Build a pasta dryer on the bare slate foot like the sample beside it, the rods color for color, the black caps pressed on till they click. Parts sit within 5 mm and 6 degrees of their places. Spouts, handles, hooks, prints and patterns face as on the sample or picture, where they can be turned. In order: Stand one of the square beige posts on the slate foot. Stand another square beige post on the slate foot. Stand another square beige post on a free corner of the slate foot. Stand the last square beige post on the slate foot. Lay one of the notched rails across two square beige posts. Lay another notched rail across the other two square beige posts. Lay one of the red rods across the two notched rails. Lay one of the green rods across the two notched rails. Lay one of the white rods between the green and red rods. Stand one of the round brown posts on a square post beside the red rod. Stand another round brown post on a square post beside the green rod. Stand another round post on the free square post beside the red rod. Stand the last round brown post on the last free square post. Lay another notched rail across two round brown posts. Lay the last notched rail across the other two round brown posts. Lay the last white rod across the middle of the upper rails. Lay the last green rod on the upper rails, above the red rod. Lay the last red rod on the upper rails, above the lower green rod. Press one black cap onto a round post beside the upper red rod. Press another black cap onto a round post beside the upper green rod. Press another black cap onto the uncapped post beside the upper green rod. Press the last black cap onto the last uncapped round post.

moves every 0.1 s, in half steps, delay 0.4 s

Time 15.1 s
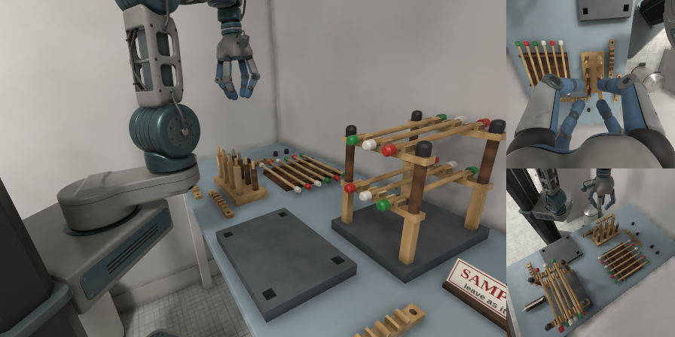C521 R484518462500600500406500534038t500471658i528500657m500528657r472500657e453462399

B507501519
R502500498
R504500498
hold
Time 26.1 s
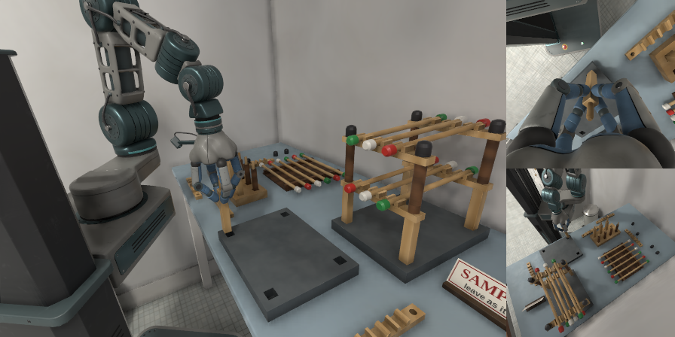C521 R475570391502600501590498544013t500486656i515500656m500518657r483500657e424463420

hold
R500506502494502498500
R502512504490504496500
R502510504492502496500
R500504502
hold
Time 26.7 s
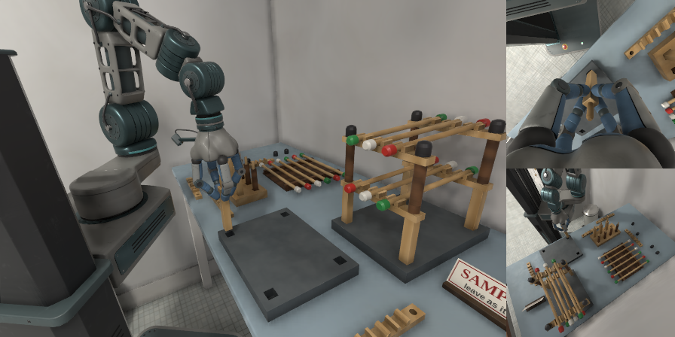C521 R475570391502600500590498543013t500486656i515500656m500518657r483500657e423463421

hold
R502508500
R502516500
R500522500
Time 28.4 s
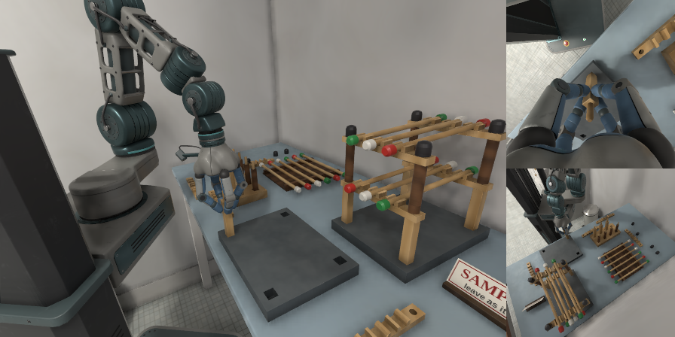C521 R476579392504600495591498542013t500486655i515500655m500518657r483500657e427464419

R500476500t500487501i513500501m500510499r489500500
R500456500t500491501i509500501m500507500r493500500
R500438502t500496501
R500432508i501500501
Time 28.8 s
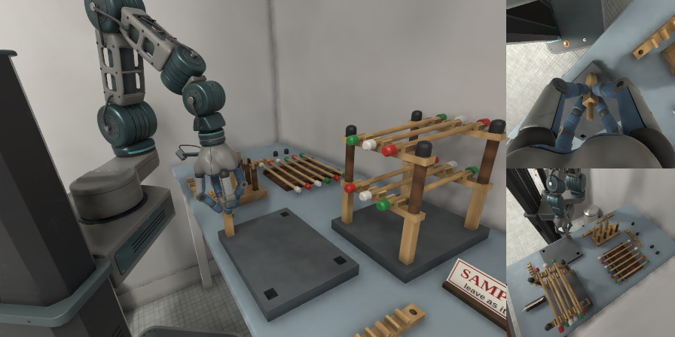C521 R476579392504600496591498542020t500482656i518500656m500521657r479500657e427464419

R502436518
R503448540
R507460564502500502500
R509476586
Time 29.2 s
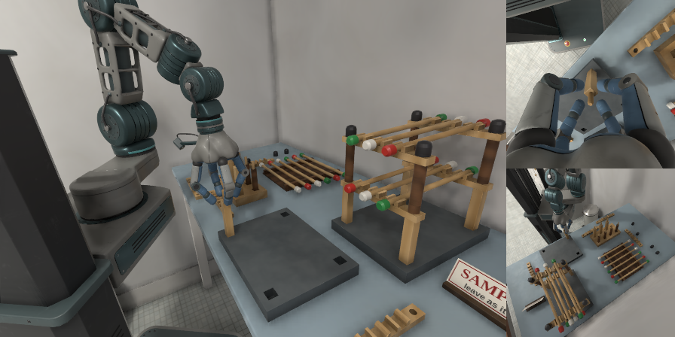C521 R476568392504600496591498542039t500471657i528500657m500529657r471500657e419462423

R509490598504498502500
R508498604504498502500
R508502604504498502500
R508508602
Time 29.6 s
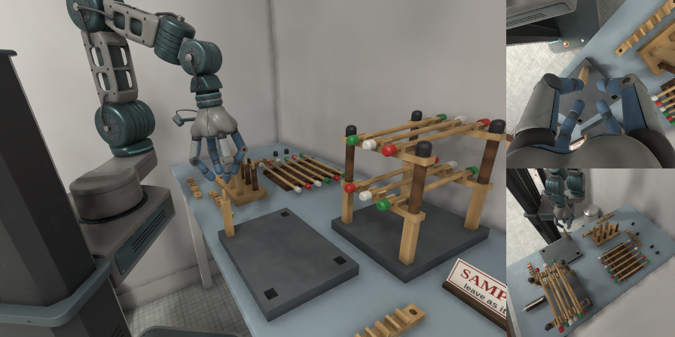C521 R477557403503600496591499542039t500471657i529500657m500529657r471500657e412462426

R508512600504500502500
R509512592504500502500
R509514578504498502500
R505518558
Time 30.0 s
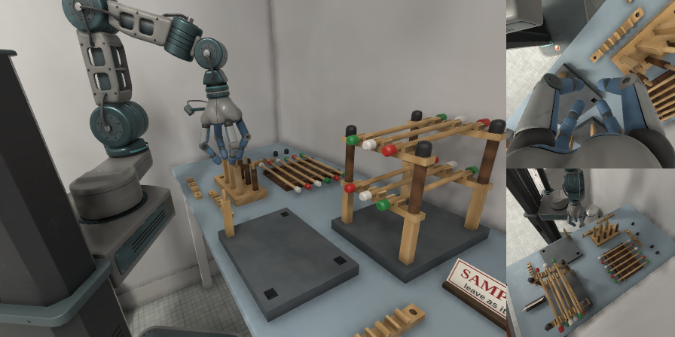C521 R479557425502600498590499543039t500471657i529500657m500529657r471500657e412462426

R503520540
R504516522502500500500
R502510508
R502506500
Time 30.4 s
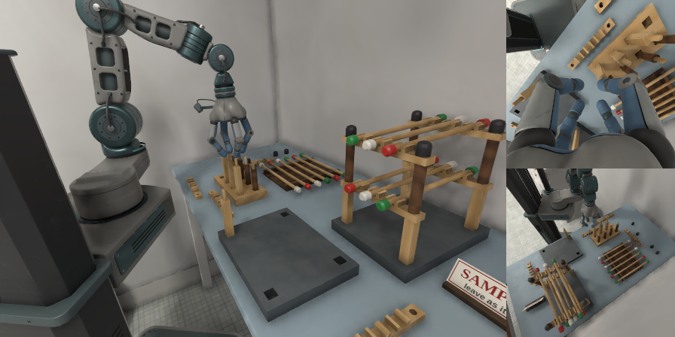C521 R480560444500600499590500544039t500471657i529500657m500529657r471500657e418463429

hold
hold
hold
R498516498t500504500i495500500m500496500r504500500
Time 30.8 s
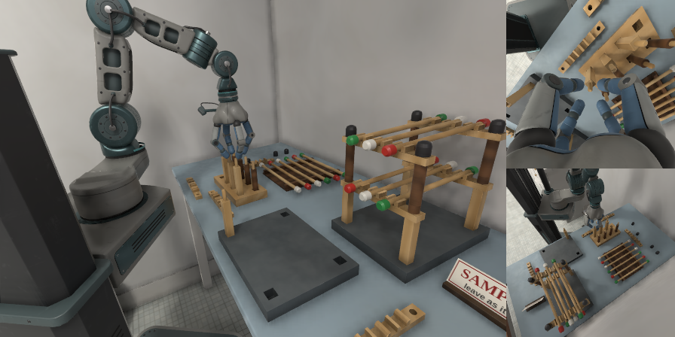C521 R481563448500600500590500544039t500471657i529500657m500529657r471500657e420464430

R498536498
R500548500t500504500i495500500m500496500r504500500
R500550500t500504500i495500500m500496500r504500500
R500538500t500504500i495500500m500496500r504500500
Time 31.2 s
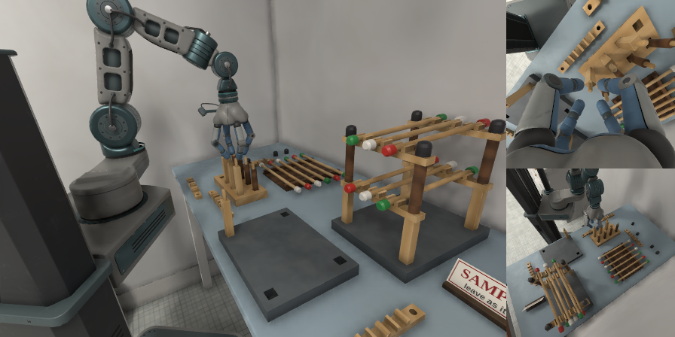C521 R481564448500600500590500544038t500472657i528500657m500529657r471500657e420464430

R500522500t500504500i495500500m500496500r504500500
R500510500t500505500i495500500m500496500r504500500
Rt500505500i495500500m500496500r504500500
R500498500t500505500i495500500m500496500r504500500
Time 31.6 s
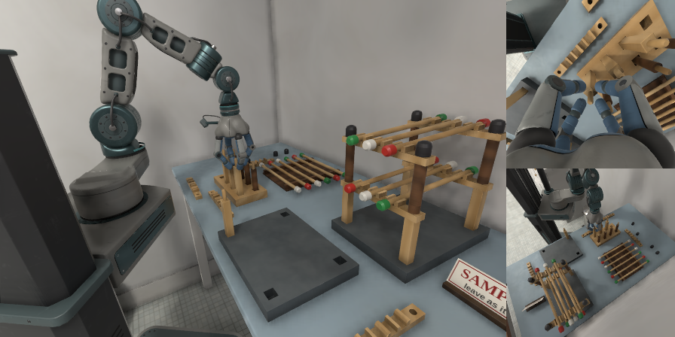C521 R481574448500600500590500544028t500477657i522500658m500524657r476500657e426465432

R500492500t500505500i495500500m500496500r504500500
R500486500t500499500i500500499m500498500r499500500
R500478498t500508496i487500493m500488494r513500494
R502462498t500516490i475500484m500476485r525500485
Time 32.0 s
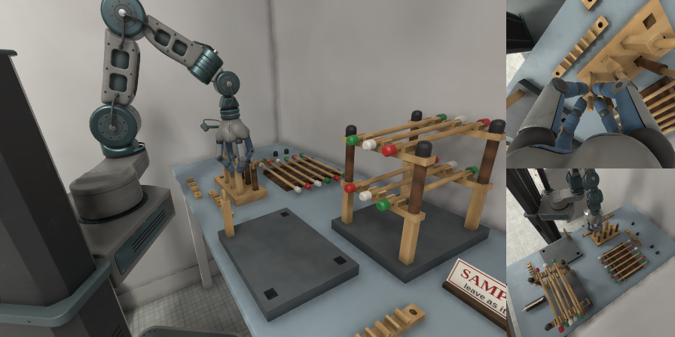C521 R481575448500600500590500544019t500482658i517500658m500520657r480500657e426465432

R504450494t500523486i466500477m500468478r533500478
R516452482t500521487i468500478m500469479
R531462466
R549474449m500470480
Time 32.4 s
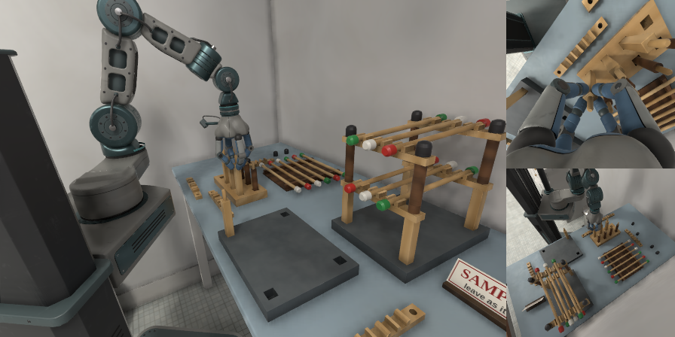C521 R481570447500600500590500544015t500484657i516500657m500518657r482500657e423464431

R561484435
R567494427
R569500425e558516487
R569502423
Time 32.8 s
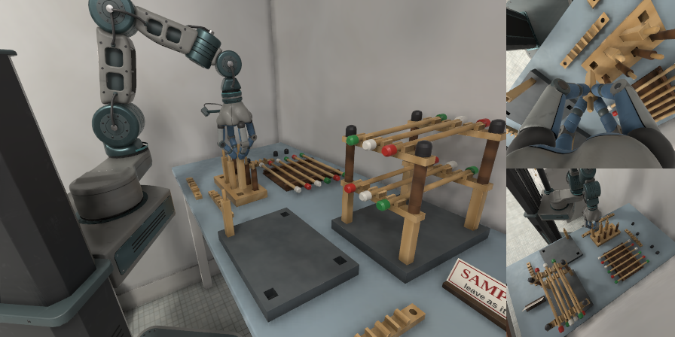C521 R487562441500600500590500544014t500485656i515500657m500517656r482500657e424464429

R565504427
R561508433
R553512443500502500500
R539514459
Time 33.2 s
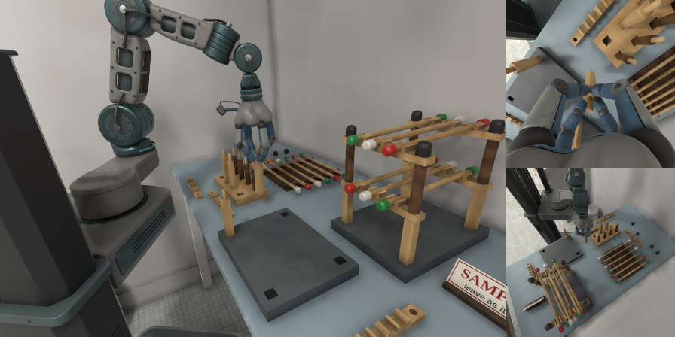C521 R502561424500600500590500544014t500485656i515500657m500517656r482500657e436466426

R526518472
R514516486
R504510494
R500506500
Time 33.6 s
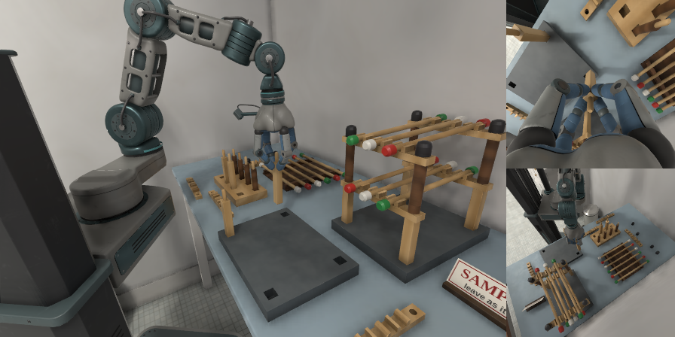C521 R513563412499600500590501543014t500485656i515500657m500517656r482500657e448469421

hold
hold
hold
R496508502498500496500
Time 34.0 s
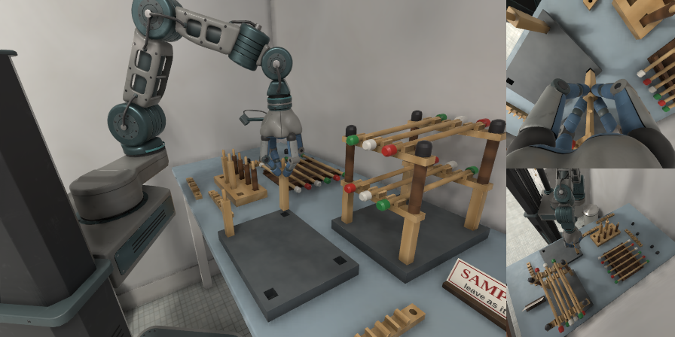C521 R515566410500600500590500543014t500485656i515500657m500517656r482500657e451470420

R494518502
R496524502
R500526500500500498500
R500528500
R500530502
